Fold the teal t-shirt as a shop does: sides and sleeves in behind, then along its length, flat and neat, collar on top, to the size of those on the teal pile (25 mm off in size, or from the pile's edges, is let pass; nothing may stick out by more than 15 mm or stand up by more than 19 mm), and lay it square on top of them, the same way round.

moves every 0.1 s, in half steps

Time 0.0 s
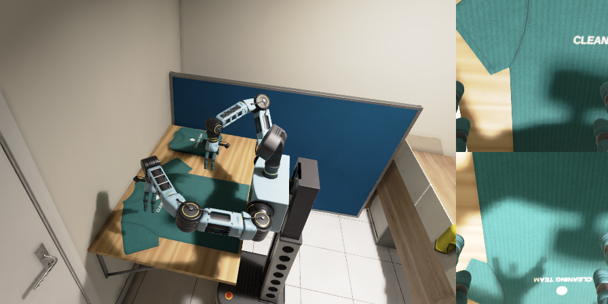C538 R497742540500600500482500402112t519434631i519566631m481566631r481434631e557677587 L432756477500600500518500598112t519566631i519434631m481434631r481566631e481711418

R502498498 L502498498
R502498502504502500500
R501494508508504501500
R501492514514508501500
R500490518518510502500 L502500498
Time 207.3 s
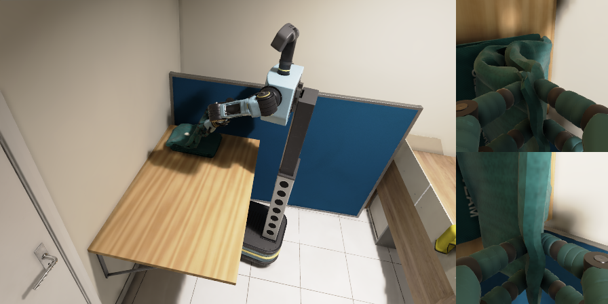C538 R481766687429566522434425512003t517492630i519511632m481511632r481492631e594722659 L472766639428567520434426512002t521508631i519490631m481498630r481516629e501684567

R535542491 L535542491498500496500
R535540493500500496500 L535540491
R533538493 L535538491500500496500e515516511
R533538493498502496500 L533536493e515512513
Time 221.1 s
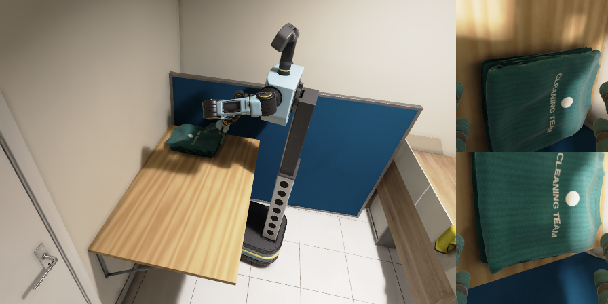C538 R506758672449586495415451518112t518434631i519566631m481566631r481434631e610721663 L497759623452586515415449516112t519566631i519433631m481434631r481566631e494674557

R479454484487492489500 L479460482499500488500
R477454484487494491500 L477462482497500490500
R477454484487494491500 L477462482497498490500
R475454484487494491500 L475462484497500490500
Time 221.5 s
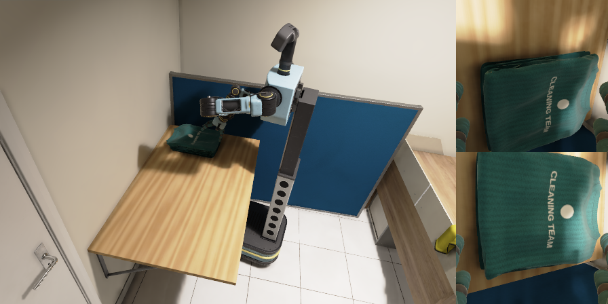C538 R502750669455588487411457518112t518434631i519566631m481566631r481434631e601721665 L493752621457589514412455516112t519566631i519433631m481434631r481566631e491668551

R475456484487494491500 L473462484497500490500
R473456484487494491500 L473464484497500490500
R471456484487494491500e436492501 L471464484497498490500
R469456483489494491500 L471466484497500490500
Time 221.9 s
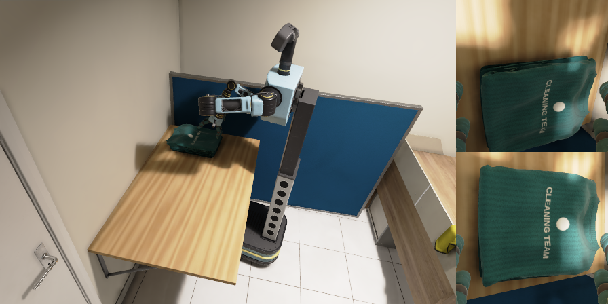C538 R497743666460589478409464518112t518434631i519566631m481566631r481434631e591720667 L488746618463592513409461517112t519566631i519433631m481434631r481566631e490663546

R469456483489494493500 L469468483499500492500
R469458483491496493500 L467470483499500492500
R467458483491496493500 L467470483499500492500
R465458483491496493500 L465472483499500492500
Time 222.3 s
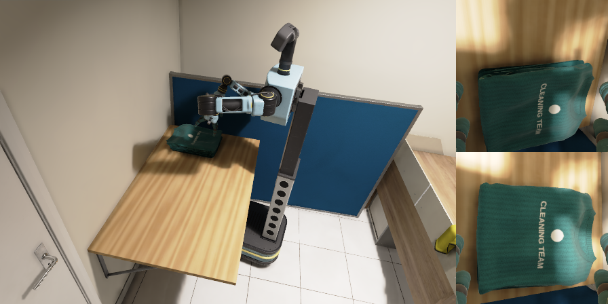C538 R491736663465589472407469518112t518434631i519566631m481566631r481434631e581718667 L483741615468594512407466517112t519566631i519433631m481434631r481566631e489659540

R465460485492496495500 L463472483499500494500
R465462485494496496500 L465474483498498496500
R477474488496498498500 L477482488
hold
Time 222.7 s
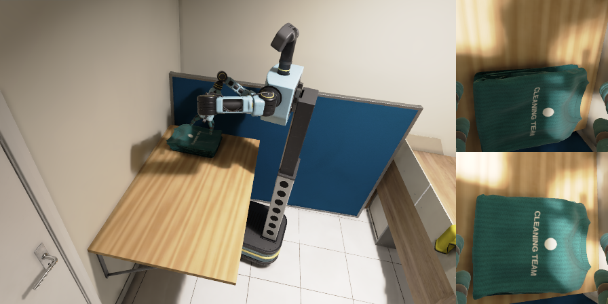C538 R486730661468589468405472517112t518434631i519566631m481566631r481434631e572715667 L477738613470595511406469517112t519566631i519433631m481434631r481566631e489656536

L498496498500500500500
hold
hold
R502498500
hold
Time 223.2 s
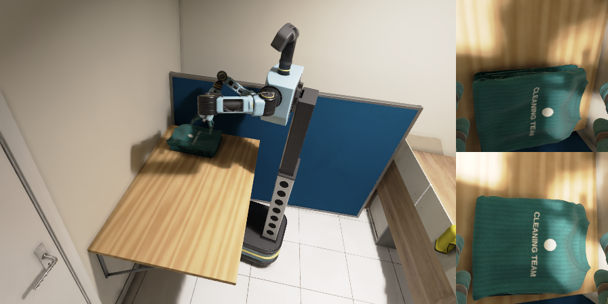C538 R486730661468589468405472517112t518434631i519566631m481566631r481434631e571715667 L477737613470595511406469517112t519566631i519433631m481434631r481566631e489656536

hold
L504500500
L504500500
hold
hold
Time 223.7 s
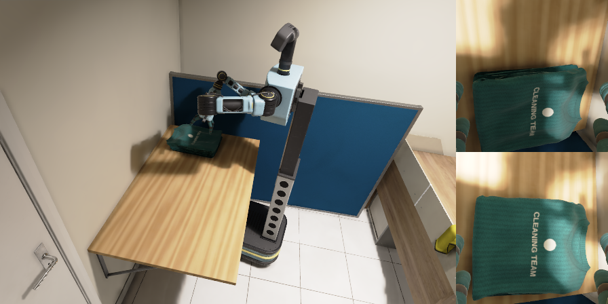C538 R486730661468589468405472517112t518434631i519566631m481566631r481434631e571715667 L477737613470595511406469517112t519566631i519433631m481434631r481566631e489656536

R502500500 L502500500
R502508500e496508500 L502508500e499504506
R502522500e496522500 L502522500e499518506
R502540498e496538500 L502540500e500536504
R502556498e500548500 L502556498e500552504
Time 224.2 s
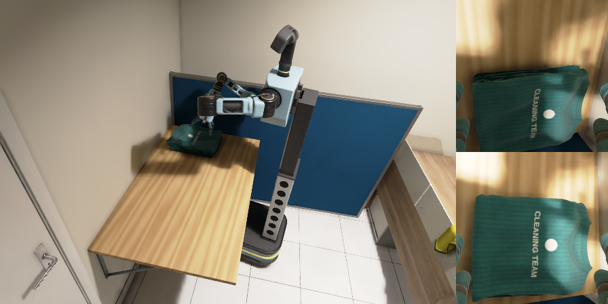C538 R486733661468589468405472517112t518434631i519566631m481566631r481434631e571718667 L477741613470595511406469517112t519566631i519433631m481434631r481566631e489659537

R502562498e502552500 L502562498e500558504
R502558500e500552500 L502558498e500556502
R504552500e498552500 L504550500e500554502
R504552500e496552500 L504550500e500554502
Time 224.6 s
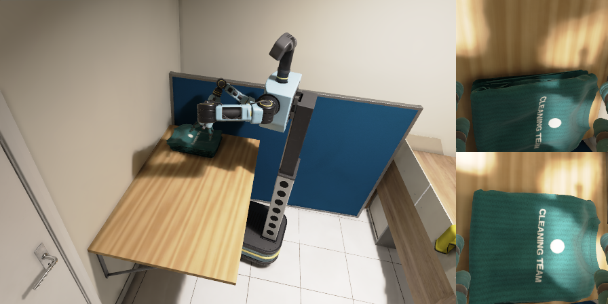C538 R485744661468589468405472517112t518434631i519566631m481566631r481434631e572727667 L477751613470595511406469517112t519566631i519433631m481434631r481566631e489668537

R504550498e496552500 L502550500e500554502
R502552498e496552502 L502552500e500554502
R502546498e494550501 L502548498e500552500
R502534500e492544503 L502534498e500544498
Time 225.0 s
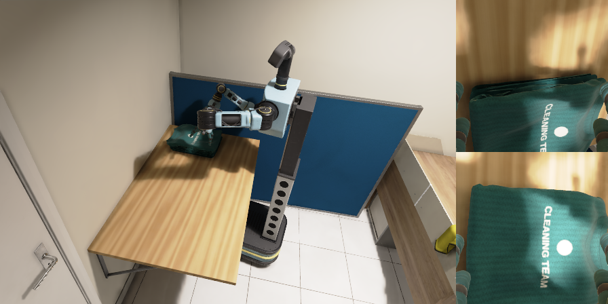C538 R486753661468589468405472517112t518434631i519566631m481566631r481434631e572736667 L477760613470595511406469517112t519566631i519433631m481434631r481566631e489677537

R502518500e492526501 L502518498
hold
L502500500
hold
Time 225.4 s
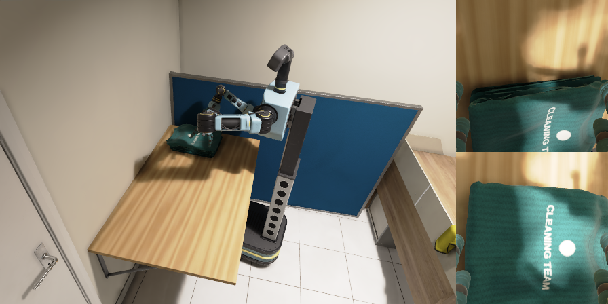C538 R486755661468589468405472517112t518434631i519566631m481566631r481434631e571740667 L477762613470595511406469517112t519566631i519433631m481434631r481566631e489680536

hold
R502502504t500508500i500491500m500491500r500509500 L501502506t500492500i500509500m500509500r500492500
R503504508502500498500t500512500i500488500m500488500r500512500 L503502512t500488500i500513500m500513500r500488500
R503508514504502498500i500488500m500488500r500512500 L502504518498500498500t500489500i500512500m500512500
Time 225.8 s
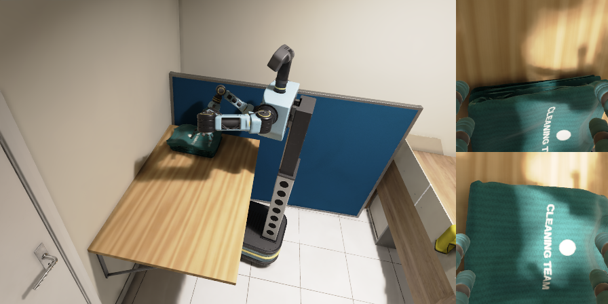C538 R486755661468589468405472517102t518441632i519560632m481559631r481441631e571740667 L477763614470595511406469517102t519558631i519441631m481441631r481560632e489681537

R505510516506502499500t500510500i500489500m500489500r500511500 L504504524t500489500i500511500m500511500r500490500
R504512520506502499500t500510500i500489500m500489500r500511500 L502506528t500489500i500512500m500512500r500490500
R504514520506502497500t500510500i500489500m500489500r500511500 L503506532t500489500i500512500m500512500r500490500
R504516524508502497500t500510500i500489500m500489500r500511500 L501506534498500498500t500489500i500511500m500511500r500490500
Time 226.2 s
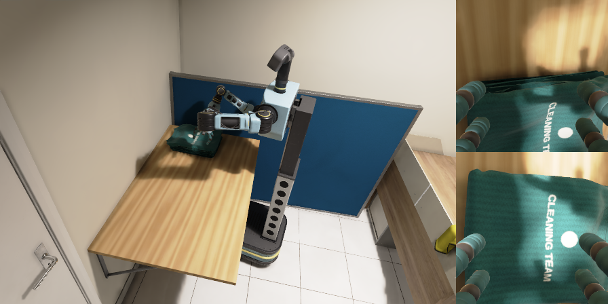C538 R486757665469591472405473517077t518454632i519547631m481546631r481454631e572740668 L477764618472595510406470517074t519545631i519454631m481454631r481548632e489682542

R504518524508502497500t500510500i500489500m500489500r500511500 L503508536t500489500i500511500m500511500r500490500
R504518526510502497500t500511500i500489500m500489500r500511500 L503512536t500489500i500512500m500512500r500490500
R504520526510502497500t500511500i500489500m500488500r500512500 L503514536498500498500t500488500i500512500m500512500r500489500
R504522526510502497500t500512500i500488500m500488500r500512500 L503514538t500488500i500512500m500512500r500489500
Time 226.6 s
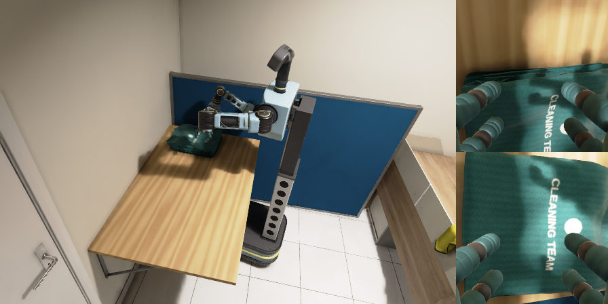C538 R486761669471593477405474517052t518467632i519534632m481534631r481466631e572739670 L477766625473596509406472517047t519531632i519467631m481467631r481536632e489684549

R504524526510504497500t500513500i500488500m500488500r500512500 L503516538t500487500i500512500m500512500r500488500
R504526526510504495500t500513500i500487500m500487500r500513500 L503518538500500498500t500492500i500513500m500513500r500487500
R504528526512504495500t500505499i500494499m500494499r500506499 L503520536498500498500t500494500i500506500m500506500r500487500
R502528524512502495500t500514495i500479493m500479493r500521493 L503520534t500496499i500506499m500506499r500493499
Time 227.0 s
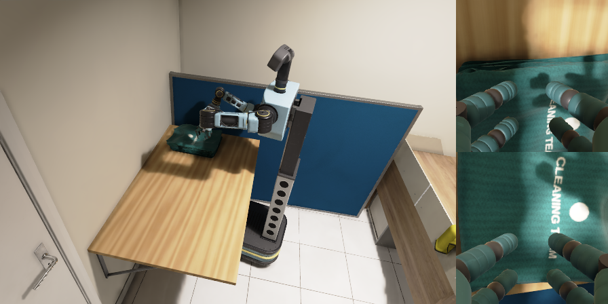C538 R487765674473595483405476517024t518481632i519521631m481521631r481479631e573739672 L477769631475596508405474518022t519519632i519481631m481481631r481522632e491687556

R502530524512502495500t500505498i500494498m500494498r500506498 L503522532498500498500t500498499i500502499m500501499r500496499
R500530522512504495500t500513495i500481492m500482492r500518492 L501524530498498498500t500495499i500508498m500508498r500494498
R500532520512504497500t500496502i500505502m500505502r500495502 L502526528t500501500i500501500m500501500r500499500
R500532518512504497500t500503500i500493499m500494499r500506499 L502526524498500498500t500496499i500507498m500507498r500492498
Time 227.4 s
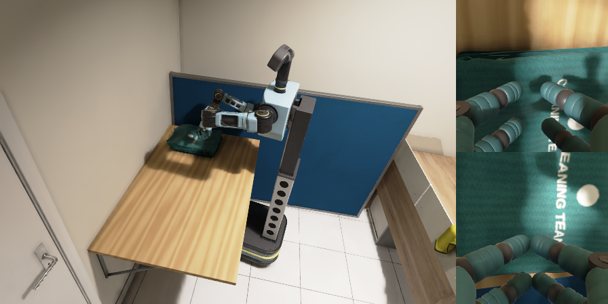C538 R486771679475596491404477517000t519491628i519507627m481507627r481493627e573739673 L477773637476597506405475517013t519515631i519485630m481485630r481516631e493690563

R501532516512502497500t500493503i500509504m500509504r500491504 L502526520t500501501i500499501m500499501r500500501
R501532514512504495500i500507503 L502526518498500496500
R501532512512504495500m500507503r500493503 L503526514i500497501r500502501
R499532508512504495500 L503526512t500501500
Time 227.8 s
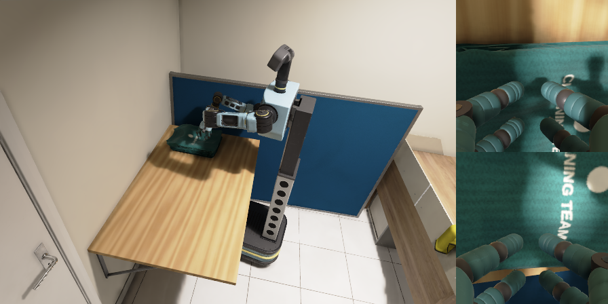C538 R486777682478597498404478518014t518484631i519514631m481515630r481485630e573739674 L477778641478597505404478518014t519516631i519485631m481485631r481516631e496694568

R499530506510502497500 L501526508498500498500
R498528504508502499500 L502526504
R500530504 L502526502498500498500
R500530504 L502524500
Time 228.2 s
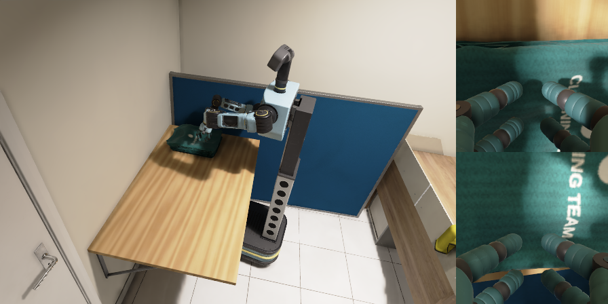C538 R486782683479598503404479518016t518484631i519516631m481516631r481484631e573739673 L477783642479598504404479518016t519516631i519484631m481485631r481516631e498697571

R500528504 L500524498
R498526502 L500524498
R498524502 L500524498
R498522500 L502522498
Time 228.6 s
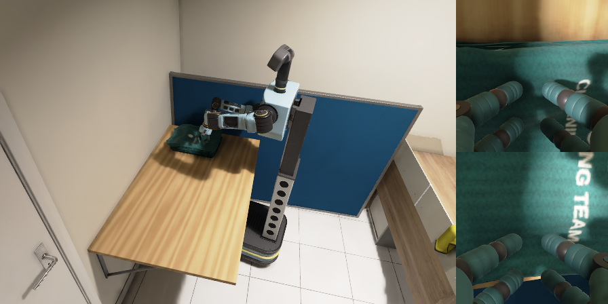C538 R485787684479598503404479518016t518484631i519516631m481516631r481484631e573739673 L477787642480598503404480518016t519516631i519484631m481485631r481516631e499700572

R500520500 L502520498
R500516498 L502516498
R500514498 L502514498
R500512498 L502512498
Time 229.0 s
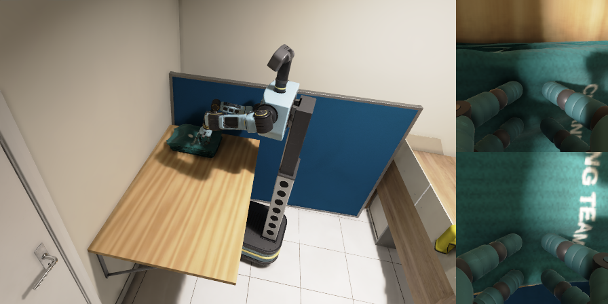C538 R485791684479598503404479518016t518484631i519516631m481516631r481484631e573739673 L477791642480598503404479518016t519516631i519484631m481485631r481516631e501702573

R500512498 L502512498
R502512498 L502514498
R502514498 L502514498
R502514498 L502516496
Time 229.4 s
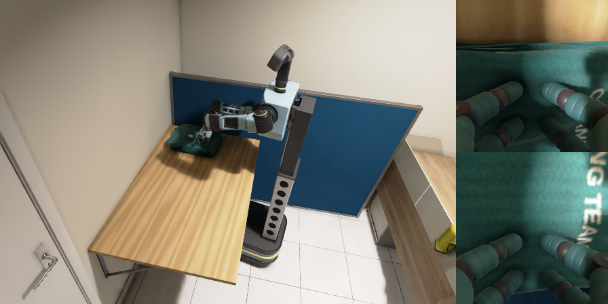C538 R485793684479598503404479518016t518484631i519516631m481516631r481484631e572739673 L477793642480598503404479518016t519516631i519484631m481485631r481516631e502703574

R502516498 L502516496
R502514498 L502514496
R502512498 L500512498
L500508498m500499500
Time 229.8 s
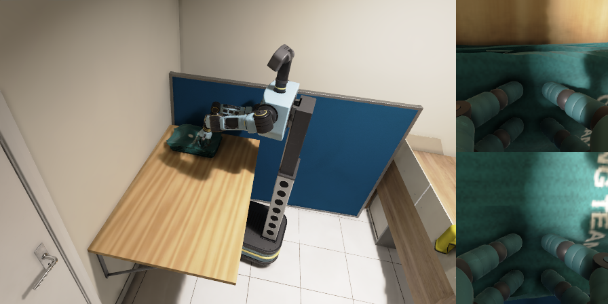C538 R485796684479598503404479518016t518484631i519516631m481516631r481484631e572739672 L477796642480598503404479518015t519516631i519485631m481485631r481516631e503705575

hold
Li500499501
Rr500499500
Rt500499501 Li500498501r500501500
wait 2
Lm500498501
Li500497501
Rr500498500
Rr500498501
hold
Rt500498500
Li500497501r500501500
hold
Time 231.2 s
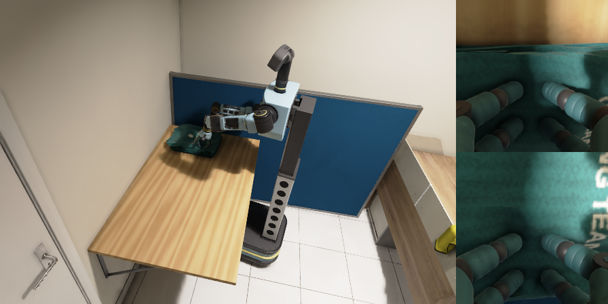C538 R485796684479598503404479518016t519484631i519516631m481516631r481484631e572739672 L477796642480598503404479518016t519516631i519484631m481484631r481516631e503705575

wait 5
Rt500499501 Li500496502
hold
hold
Li500496501r500502501
hold
Rr500498500
R502502498 L504504498
R504504498
L506506497
R506504499 L506506497r500501500
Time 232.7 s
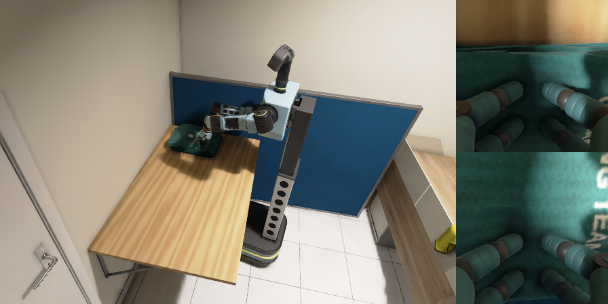C538 R485796684479598503404479518015t519485631i519516631m481516631r481484631e573739672 L477796642480598503404479518015t519516631i519485631m481485631r481517631e503705575

R508502499 L508504497r500499500
R510502497 L510504497m500497501r500499500
R510502497t501497500r500497501 L512504495
R512502497 L514504495i500494502m500496501
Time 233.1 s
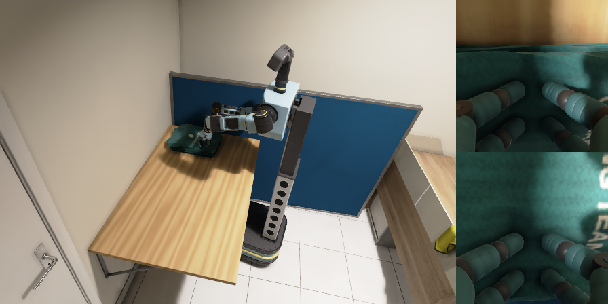C538 R486796684479598504404479518015t519485631i519516631m481516631r481485630e574739672 L478796642480598503404479518014t519516631i519486630m481486631r481517631e503705574

R514502497t500496501r500497502 L516502495i500493502
R516502495 L518502496i500492502m500495501
R518500496 L521502494m500494501
R520500496 L523502494i500491502
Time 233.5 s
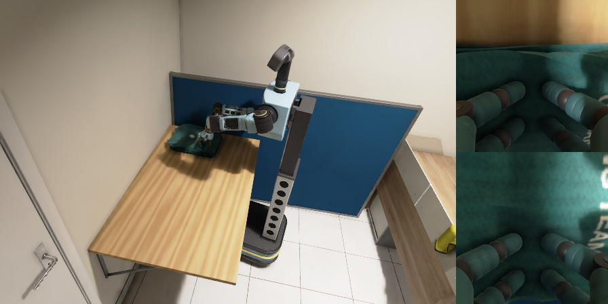C538 R489796683479598504404479518016t519484631i519516631m481516631r481485631e576740672 L481796642479598504404479518014t519516631i519486630m481485630r481516631e502705574

R522502496r500496501 L523502494
R524502496r500495501 L525502494i500490503m500494502
R527502494 L527502494
R527502494 L529502494
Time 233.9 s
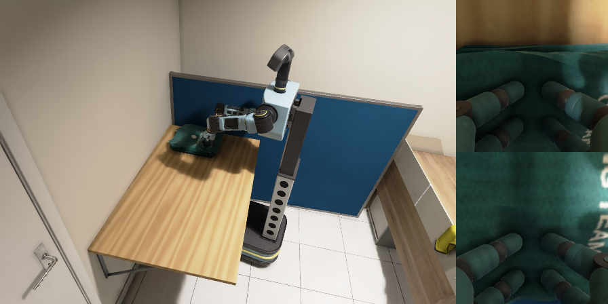C538 R492796683479598504404479518016t519484631i519516631m481516631r481485631e580742672 L484796641479598504404479518015t519516631i519485631m481484631r481516631e502704573

R527502494 L529502492i500490503e496494500
R529502494r500495501 L529504492
R529502494 L529504492m500495502
R529502494 L531504493i500490502
